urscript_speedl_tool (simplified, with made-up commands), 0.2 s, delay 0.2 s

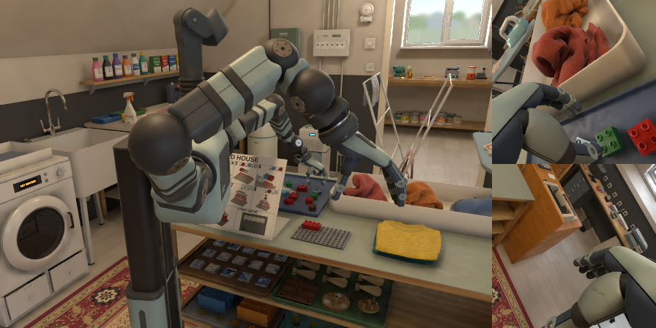R 196 259 600, 0 100 0, 99 0 -12, 81, tips 13 -10 103, 18 89 104, 3 90 105, -11 90 102. L 294 615 1582, -1 100 0, -100 -1 2, 45, tips 13 -11 104, 20 -68 105, 6 -68 105, -8 -34 55. Base. Camera 701, -1 31 95, 100 2 0

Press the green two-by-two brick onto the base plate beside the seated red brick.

right: speedl(in_tool([0.000, 0.000, 0.000, 0.00, 0.00, 0.00]), a=5)
right: rq_move(0)
right: set_thumb([0.000, 0.000, 0.000])
right: set_index([0.000, 0.000, 0.000])
right: set_middle([0.000, 0.000, 0.000])
right: set_ring([0.000, 0.000, 0.000])
left: speedl(in_tool([-0.012, 0.006, 0.052, 0.00, -0.01, 0.36]), a=5)
left: rq_move(114)
left: set_thumb([0.000, 0.000, 0.000])
left: set_index([0.000, 0.000, 0.000])
left: set_middle([0.000, 0.000, 0.000])
left: set_ring([0.000, 0.000, 0.000])
set_base([0.000, 0.000, 0.00])
